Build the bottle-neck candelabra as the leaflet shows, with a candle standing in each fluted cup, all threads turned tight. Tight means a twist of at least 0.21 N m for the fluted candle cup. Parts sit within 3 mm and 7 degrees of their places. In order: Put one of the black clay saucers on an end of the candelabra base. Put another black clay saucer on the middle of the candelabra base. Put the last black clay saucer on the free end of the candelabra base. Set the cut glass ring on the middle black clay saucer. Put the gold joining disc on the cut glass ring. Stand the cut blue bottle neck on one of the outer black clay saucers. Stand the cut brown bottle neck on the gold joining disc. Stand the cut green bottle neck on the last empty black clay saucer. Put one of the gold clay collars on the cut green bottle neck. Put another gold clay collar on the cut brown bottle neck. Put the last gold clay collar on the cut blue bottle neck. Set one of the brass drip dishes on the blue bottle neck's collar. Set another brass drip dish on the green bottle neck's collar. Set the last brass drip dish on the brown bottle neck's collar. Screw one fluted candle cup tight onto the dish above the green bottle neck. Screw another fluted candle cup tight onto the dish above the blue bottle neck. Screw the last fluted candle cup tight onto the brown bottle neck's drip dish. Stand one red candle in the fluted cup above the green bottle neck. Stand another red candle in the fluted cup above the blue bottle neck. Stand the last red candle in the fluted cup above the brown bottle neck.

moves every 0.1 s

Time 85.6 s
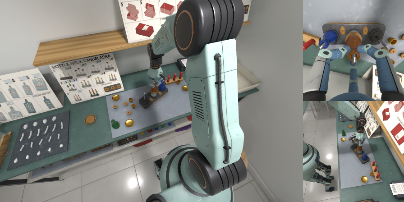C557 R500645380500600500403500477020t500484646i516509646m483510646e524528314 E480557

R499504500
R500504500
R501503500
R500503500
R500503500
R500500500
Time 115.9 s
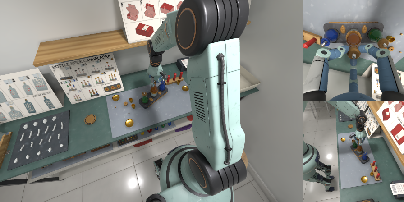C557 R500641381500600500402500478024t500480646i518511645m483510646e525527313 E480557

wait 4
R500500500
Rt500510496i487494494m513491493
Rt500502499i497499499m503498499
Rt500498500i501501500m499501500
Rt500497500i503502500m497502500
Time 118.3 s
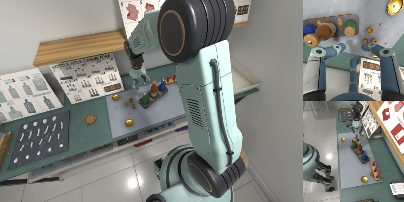C557 R474637368501600500401501488043t500471646i525515646m474515647e516525306 E480557

R461529487500506501500
R462531488500506501500
R463533491500507501500
R465535492500507500500
R467538493500506500500
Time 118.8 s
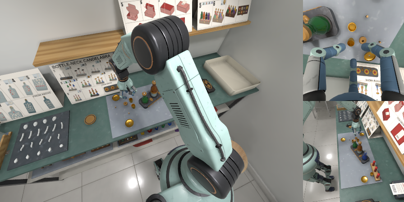C557 R453655362501600500400501501043t500471646i525515646m474515647e501536311 E480557

R472540494500506501500
R481540497501506501500
R489535498501504501500
R495525499500502501500
R499515500
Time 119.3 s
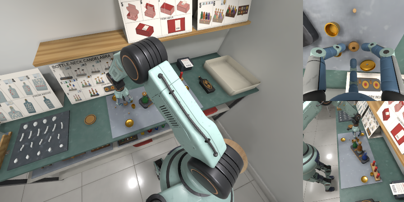C557 R446673360500600500400500509043t500471646i525515646m474515647e492550315 E480557

R500507500
hold
hold
R500505501501501500500
R500512501t500504500i496498500m505498500
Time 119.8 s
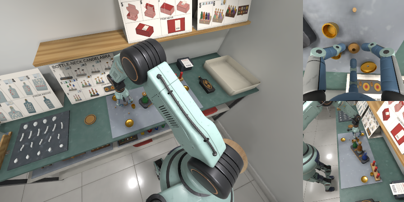C557 R445676360500600501400500509043t500471646i525515646m474515647e491551316 E480557

R500514501
R500513501t500504500i496498500m505497500
R500508500t500504500i496498500m505497500
Rt500504500i496498500m505497500
Rt500504500i496498500m505497500
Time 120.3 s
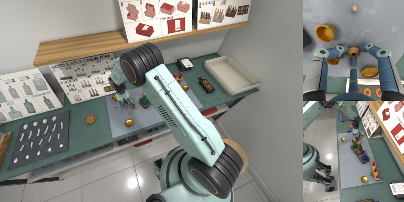C557 R445680360500600501400500509029t500478646i520512647m481511647e490555317 E480557

R500500500t500504500i498499500m501500499
Rt500504500i500500499
R500500500t500505498i492495497m509495496
Rt500510495i484491492m517490492
Rt500510495m517489492
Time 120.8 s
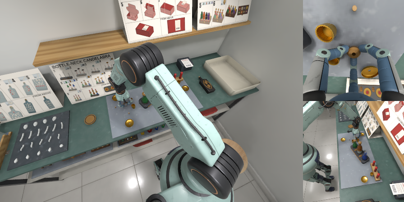C557 R445680361500600501400500509025t500480646i519511646m483510646e490555317 E480557

Rm515491492
Rm515491493
R500499500
R500494500
R501486500
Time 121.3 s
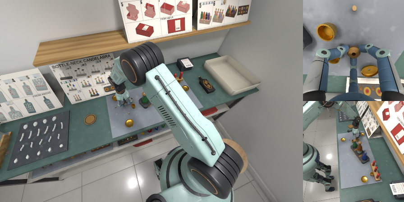C557 R446679360500600501400500509025t500480646i519511646m483510647e490554317 E480557

R506475503
R513466507
R523463511499499500500
R530463516500497500500
R534465519500495500500t500512494i483491491m517490491
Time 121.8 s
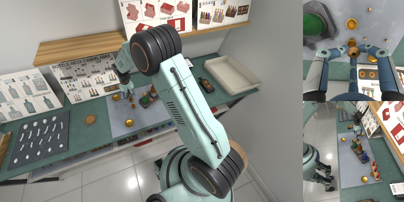C557 R456660367499600501400499506025t500480646i519511646m483510647e499542315 E480557

R535467521500494500500t500513494i481490490m519489490
R536469523500494500500t500515493i479489489m521488488
R536470524500495499500
R536471525500495499500t500513494i481490490m518489490
R537472526500494499500t500512495i483492492m516491492
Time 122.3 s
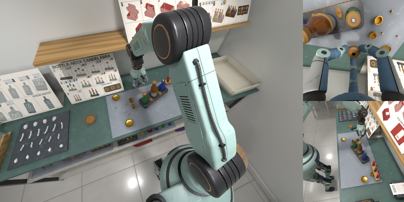C557 R476643380499600501400499496025t500480646i518511646m483510647e513533315 E480557

R538476526500494500500t500511495i484492492
R541480525500494500500
R545486523500495499500t500510495i485492493m515492492
R547494519500495499500
R549503515500494500500t500511495m516491492
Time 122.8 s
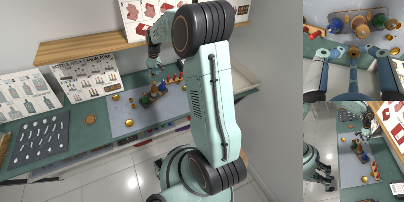C557 R500636393499600500401499485025t500480646i518511646m483510647e524532318 E480557

R549509511500494500500t500510496m515492493
R541514506500496499500t500511495i484492492m516491492
R531516504501497499500t500513494i482491491m518490490
R517514502t500511495i484492492m516491492
R507511500i485493493m515492493
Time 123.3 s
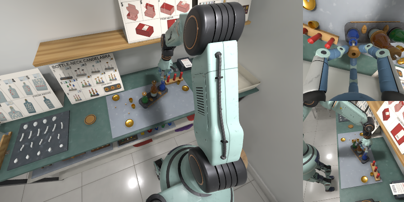C557 R517643396499600501402499478025t500480646i518511646m483510647e532533322 E480557

R502506500
R500502500
hold
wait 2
R499501501
hold
